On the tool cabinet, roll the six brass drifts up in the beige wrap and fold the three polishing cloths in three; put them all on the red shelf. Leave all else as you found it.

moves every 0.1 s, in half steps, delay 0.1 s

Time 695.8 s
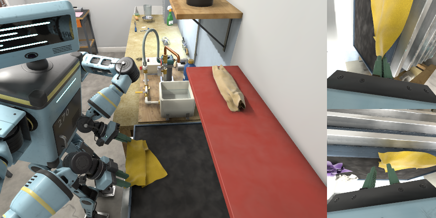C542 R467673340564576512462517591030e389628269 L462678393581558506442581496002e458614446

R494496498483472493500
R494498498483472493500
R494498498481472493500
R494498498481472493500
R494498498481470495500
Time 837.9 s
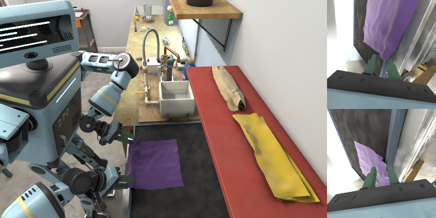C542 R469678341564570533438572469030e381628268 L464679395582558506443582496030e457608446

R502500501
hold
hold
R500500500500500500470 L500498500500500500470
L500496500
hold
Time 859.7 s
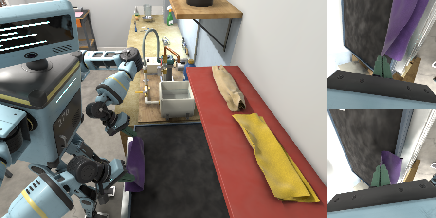C542 R471671341561575527432566470002e385627268 L467671395566575504425566495002e462609460

R482512499502494494500 L482512499500500492500
R482512499503494495500 L482512499500500492500
R484512500503496495500 L484512500502500494500
R485510500503498495500 L488510499501500496500e496500482
R490508499501498496500 L492508500501500496500e494492484
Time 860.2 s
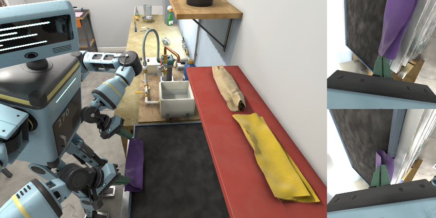C542 R466674341563570532437571469002e378626267 L463675395571570504430571495002e461611455

R494506498501498498500 L494506498e495488486
Le496490491
L498504499500500500500
R500498500501500498500
R500500500
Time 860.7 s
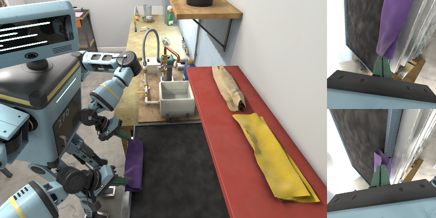C542 R465675341564569533438572469002e377626267 L461676395572569505431572495002e460609453

hold
R500500500500500500536 L500500500500500500537
R500498500 L500498500
R500496500 L500496500
R500494500 L500494500
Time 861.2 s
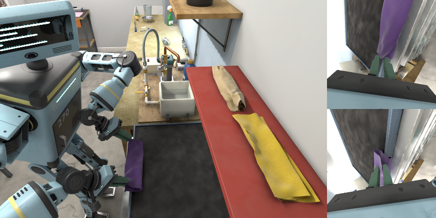C542 R465675341564569533438572469024e377626267 L461676395572569505431572495029e460609453

hold
R500498500 L502498501
hold
hold
hold
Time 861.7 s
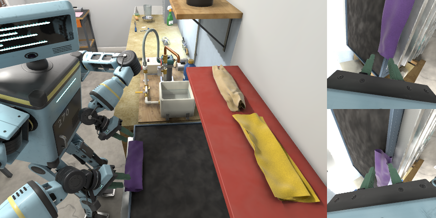C542 R465674341564569533438572469038e377626267 L462675395572569505431572495039e460609453

R496502499 L494502500501500498500
R490504497 L488504499499500496500
R486506496 L484506498500500494500e492496477
R484508498499500502500 L482506497500500492500e488490468
R488512499 L484510498501500490500e485492463
R492516498 L488516499501498488500e485498463
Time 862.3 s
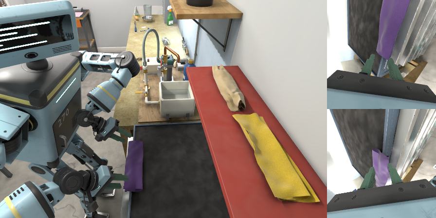C542 R462676340564570533438572468038e374625267 L458676394576565505435576495039e458608446

R497516497 L494516498501498488500e486502467
R499518498 L496516499503500490500
R502516501 L498514499502500494500
R502508501 L500510500499500496500
hold
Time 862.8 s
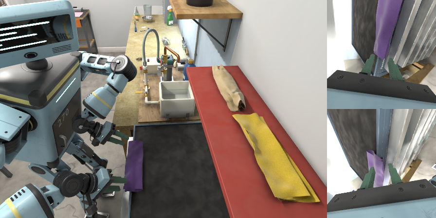C542 R462680340564570533438572469038e375625267 L457680394581558506442582495039e455609441

R500502500
hold
hold
hold
R502500501 L502504501
R504502501 L504506501
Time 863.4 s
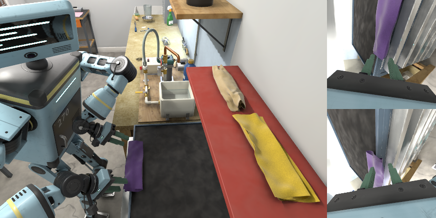C542 R462681340564570533438572469038e375626267 L457681394582557505443582495039e455610441

R506504500 L504508499502500501500
R506506500 L504510499
R506506500499500498500 L506510500
R509504498 L506508500
R509504498 L508508500
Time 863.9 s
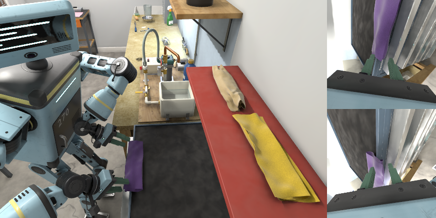C542 R463682340564569533438572468038e376627267 L458683394582558506443582496039e455611440

R508502500 L510506501
R508502500 L510504501
R508500500 L510502501
R508500500 L512500501
R508500500 L512498501
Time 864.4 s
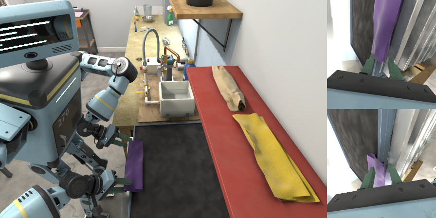C542 R466682340564569532439572468038e378628267 L461684394582558506443582496039e456611442

R508500500 L510500501
R506500502 L510500501
R506500502 L512498501
R506496500 L510496501
R506494500 L508494500
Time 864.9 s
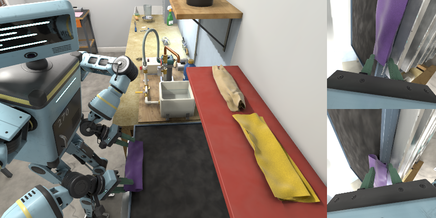C542 R468682340564569532439572468038e380628267 L464684394582558506443582496039e457610444

R504494501 L504490499
R502494501 L502488499
R500492500 L500488500
R500492500 L500488500
R500492500 L500488500
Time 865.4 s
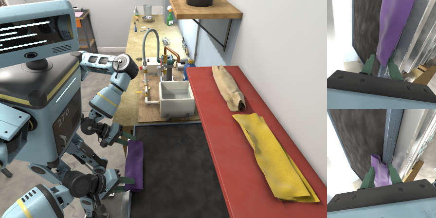C542 R468680340564569532439572468038e380628267 L465681394582558506443582496039e457608445

R502492501 L502490501
R502492501 L502490501
R504492501 L502490501
R506492500 L502490501
R508492500 L504494501
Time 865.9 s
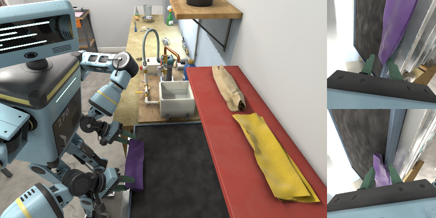C542 R469678340564569532439572468038e380628267 L465678394582558506443582496039e457607446

R506494500 L504496499
R504496501
R502498501
hold
hold
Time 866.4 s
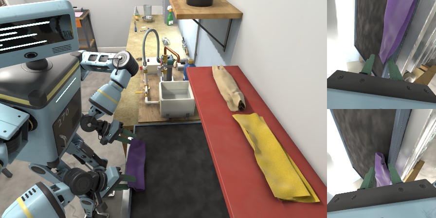C542 R470677340564569532439572468038e381628268 L466677394582558506443582496039e457606446

L500500500501500498462
hold
hold
hold
hold
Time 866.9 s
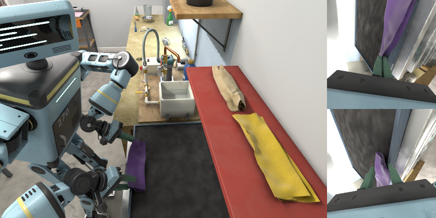C542 R470677340565569532439572468038e381628268 L466677394582557506443582496002e457606446

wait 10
R502498499502500499500
R502494499
R504494499503502497500
R506494500503502495500
R508496500503502497500
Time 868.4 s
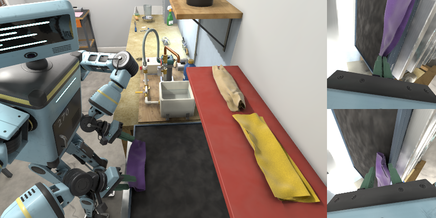C542 R471676340566567533440574470038e380627267 L466677394582557506443582496002e457606446

R508498500501502498500
R506500502501502498500
hold
hold
R500500500500500500462
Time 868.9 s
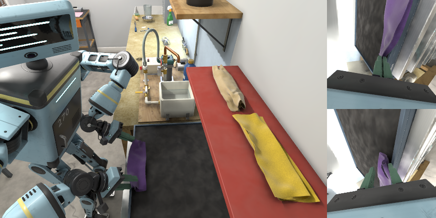C542 R472676340568566533441575472038e381628268 L466677394582557506443582496002e457606446

hold
hold
hold
hold
hold
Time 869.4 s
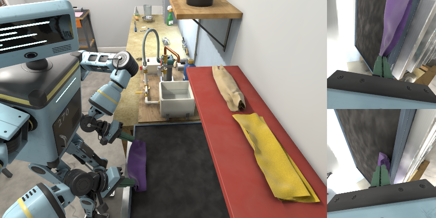C542 R472676340568566533441575472002e381628268 L466677394582557506443582496002e457606446

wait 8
R500494500 L502494501
R500490500500502500500 L502488501e499486502
R499484502500504500500 L502484501e499482504
R499482502501504498500 L501482498
R499478502501504498500 L502478499
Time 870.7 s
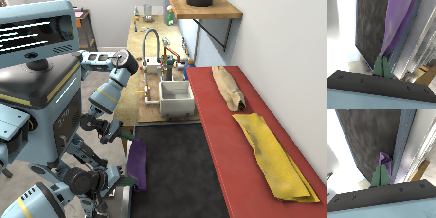C542 R472673340568566532440576473002e381627268 L466675394582557506443582496002e457603446

R499482502500506500500 L502478499499500502500
R499480502500506500500 L504476499
R499480502501504498500 L504478499
R500478500501504498500 L504478499
R500480500500506500500 L502478499
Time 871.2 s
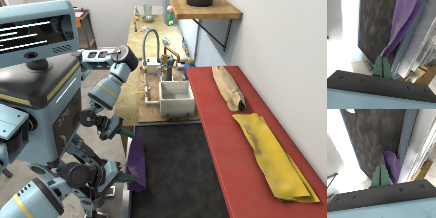C542 R472668341571565529440576476002e381627267 L467669394581558506442582496002e457600449

R499482502 L502480499
R499484502500504500500 L502484499
R500488500 L502488501
R500492500501502498500 L502492501
hold
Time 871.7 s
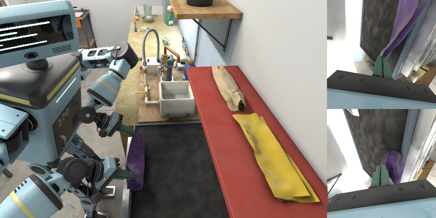C542 R472663341572565526439576478002e382626268 L468664394582558506443582496002e457597450

L500498500
hold
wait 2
R500506500499498502500 L500506500
R498510499 L498512499
R498516499499498502500 L496518501
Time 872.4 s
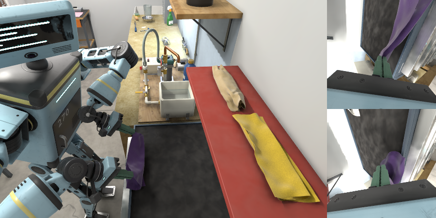C542 R472664341571565527439576478002e382626268 L468664394582558506443582496002e457598450

R496518499497496503500 L496520501
R496522499497494503500 L496522501
R496522499499496504500e498494499 L494522500500502500500e499508489
R494522498499496504500 L492524500
R490520497499494504500 L492522500499502498500
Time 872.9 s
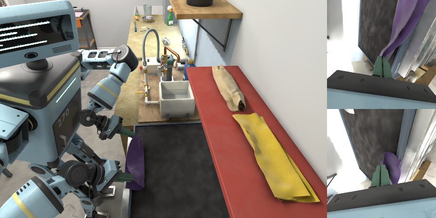C542 R471669340569567528438574474002e381626267 L466670394582557505443582496002e457601448

R486522498499492504500 L491524502501504498500
R486518498499494502500 L489522501500506500500
R486516498499494502500 L490520499500504500500
R488516499499494504500 L492516500501504498500
R492512500 L494510500
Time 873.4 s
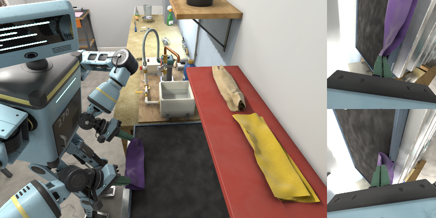C542 R468674340565569532438572470002e378626267 L464676394583556502444583498002e457605445

R494508500499498502500 L498508501500502500500
hold
L500502500
hold
hold
R498500499501498498500 L496500499501502498500
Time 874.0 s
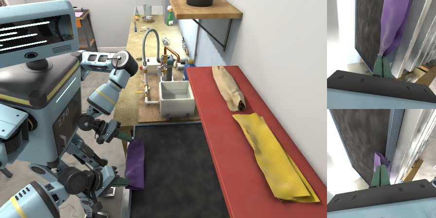C542 R466676340564570532438572469002e378626267 L463677394583556501444583499002e457605445

R496502499501496496500 L494500500499506498500
R492502500502496494500 L492502500499508498500
R492502500503496495500 L490502499501510498500
R492502500504494493500 L487502501501512498500
R492504500504494493500 L487502501499512498500
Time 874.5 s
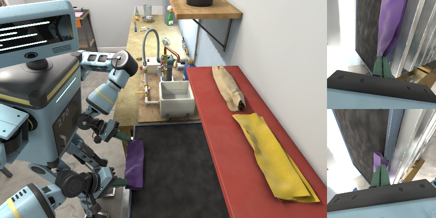C542 R465676340566566537443575468002e374624267 L461678394584554494446584504002e457605445

R490504499503496495500 L490500499499510498500
R492502500503496495500 L492500500501508498500
R496500499502496494500 L494502500501506498500
R498502499 L496502501501504498500
hold
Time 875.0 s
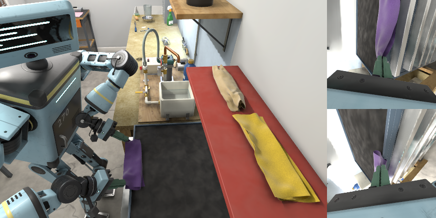C542 R463677340568562540447579467002e371623266 L459678394584553488448585507002e456605445

hold
hold
R504496501502500501500
R507492504
R505494503502500499500
hold
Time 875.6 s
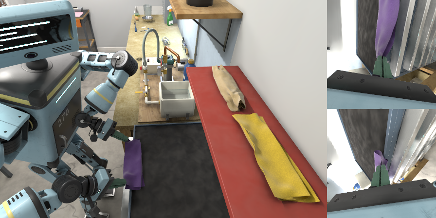C542 R464676340568561541447579469002e372624266 L459678394584553488448585507002e456605445

R501500498500500500500
hold
hold
hold
R500498500500500500530
hold
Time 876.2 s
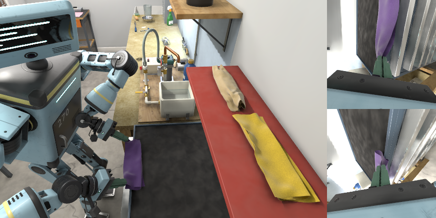C542 R464676340568561541447579469003e372624266 L459678394584553488448585507002e456605445

R500498500
R500496500
hold
hold
hold
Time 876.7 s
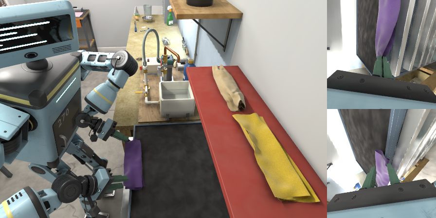C542 R464675340568561541447579469032e371623266 L459678394584553488448585507002e456605445

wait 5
Re498504501
Le499494498
Re498506501
hold
Re498508501
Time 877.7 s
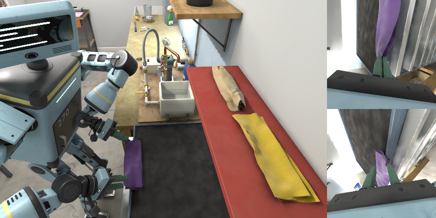C542 R464675340567562541447579469032e371625266 L459678394584553488448585507002e456604444

hold
R499504502e498514501
Re499514502
hold
Re498510501
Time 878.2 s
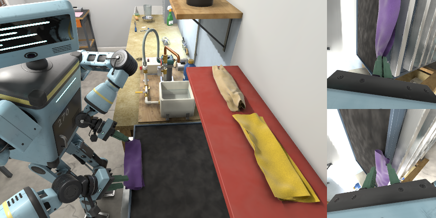C542 R464675340568561541447579469032e371627267 L459678394584553488448585507002e456604444

hold
R500502500500498500500e494514500
R502498501e495520503
Re491524502
Re493528504
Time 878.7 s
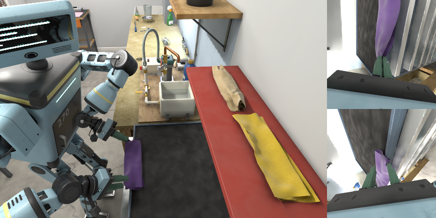C542 R464675340567561542448579469032e369631267 L459678394584553488448585507002e456604444

Re492532506
Re490532506
R495502497501500498500
R490504497503498495500e484484498
R487504503506494493500e470516504
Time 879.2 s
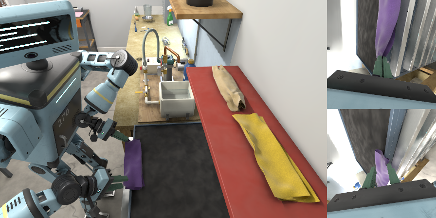C542 R463675340568559542449580469032e366634268 L459678394584553488448585507002e456604444

R484506498506494491500e450554516
R486514492505496489500e448552517
R490518491505496489500e459536516
R497518497507496489500
R500514500506496491500
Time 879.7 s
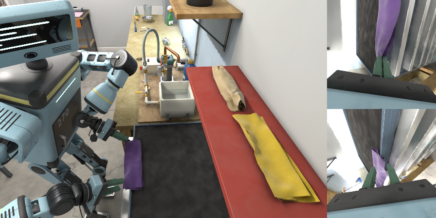C542 R460679339571550549459587472032e355645271 L459678394584553488448585507002e456604444

R500514500503498495500
R500510500503498497500
hold
hold
hold
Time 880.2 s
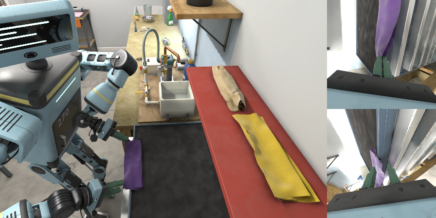C542 R460681339572547551462588473032e355644271 L459678394584553488448585507002e456604444

R501502502
R503502505
R504502507
R504504509
R504504509
R504506507
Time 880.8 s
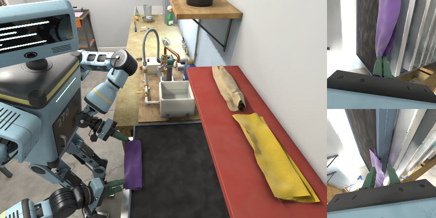C542 R461682340572547551462588473032e356647272 L459678394584553488448585507002e456604444

R504506507
R504504507
R504504509
R506504510
R506502508500502500500
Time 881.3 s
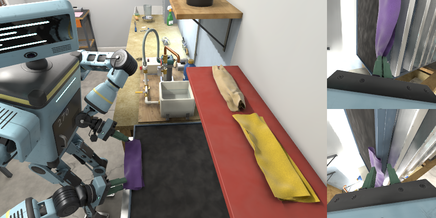C542 R462683343572547551462588473032e357652274 L459678394584553488448585507002e456604444

R508502508
R508500508
R511500507
R509500504
R510496503
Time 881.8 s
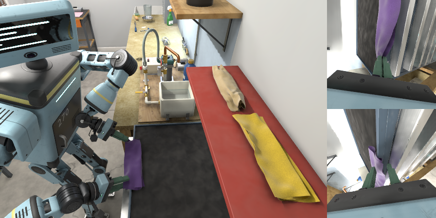C542 R465683345572547551461588473032e359657276 L459678394584553488448585507002e456604444

R508494500
R504492499
R503490497
R501488496501500498500
R501488496
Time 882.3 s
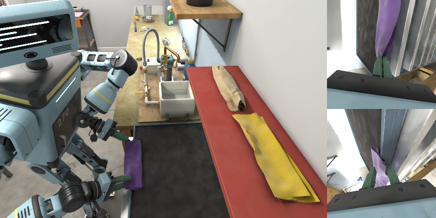C542 R466681345573547551462588473032e361656275 L459678394584553488448585507002e456604444

R501490496
R501490496
R501490496501500498500
R501490496
R502490494
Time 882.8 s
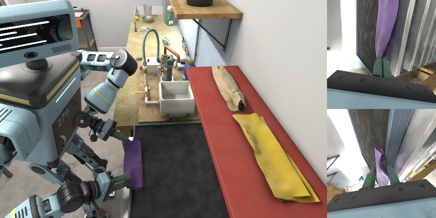C542 R466678344573546551463589474032e361654274 L459678394584553488448585507002e456604444

R502488494502500499500
R503490495
R505492495
R509492496501500498500
R509494498
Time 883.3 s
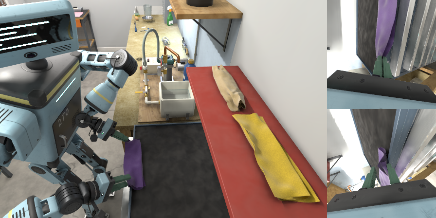C542 R467676342574544551464590475032e361652273 L459678394584553488448585507002e456604444

R509498498
R509500498
hold
R502500501
hold
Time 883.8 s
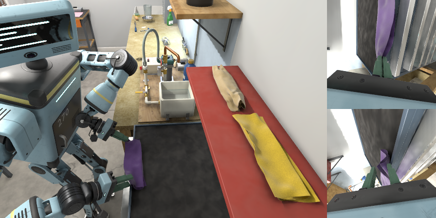C542 R469675342574544551464590475032e363652273 L459678394584553488448585507002e456604444

hold
hold
R496500499
R490502497
R486502496501500498500
R485502496502502499500
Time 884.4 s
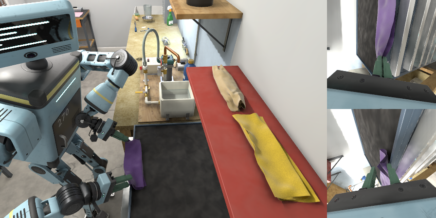C542 R468675341574543551465590475032e361651273 L459678394584553488448585507002e456604444

R484506498503504497500
R484506498503508495500e468520512
R485506496504510491500e459534522
R485506494505514489500e449552536
R487506494505516489500e449558544
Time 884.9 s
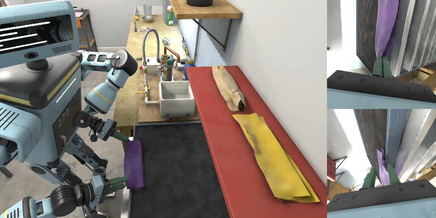C542 R463677340581537547469593481032e351658278 L459678394584553488448585507002e456604444

R487508494504516491500e452556549
R488508497505516489500
R490510497505516489500
R493512496505518489500
R495510497506518487500e460558580
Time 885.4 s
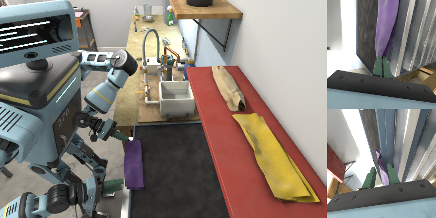C542 R460680339590526535476597490032e338673294 L459678394584553488448585507002e456604444

R496508499505516489500e466552580
R496508499502514492500e475542570
R499508498502510494500e481530555
R499506498502508494500
hold
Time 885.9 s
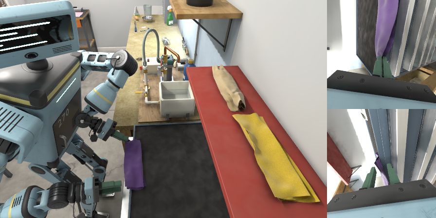C542 R460681339595518524483598495032e332683311 L459678394584553488448585507002e456604444

hold
hold
R502500501500500500505
R500502506
R499502510500498500500e499506512 L498500499
R499502512501498498497e499506512
